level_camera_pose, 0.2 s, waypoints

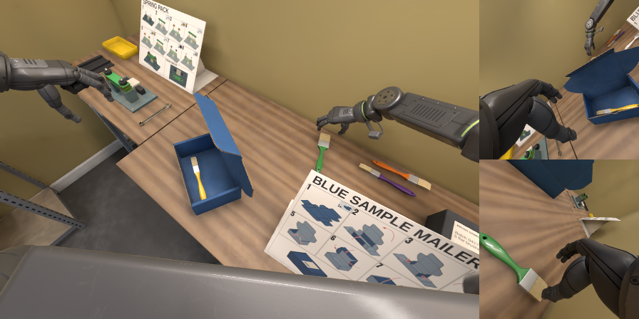R 324 531 466, 8 97 22, -94 0 35, 59, tips 13 3 105, 20 75 105, 5 75 105, -9 34 55, -18 33 50. L -298 273 302, 13 98 12, -70 18 -69, 60, tips 12 -3 105, 20 -75 106, 5 -76 106, -8 -34 55, -18 -33 50. Base. Head 6 57. Camera 627, 0 84 54, 100 0 0
R581633366508597522406500535059t500500500i500500500m500500500r500500500l500500500 L426568325513598512430518431060t500500500i500500500m500500500r500500500l500500500 B500500500 E500500

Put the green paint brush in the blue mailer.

R582640367508597522406500535056t500505500i500497500m500497499 Lt500499500l500500499
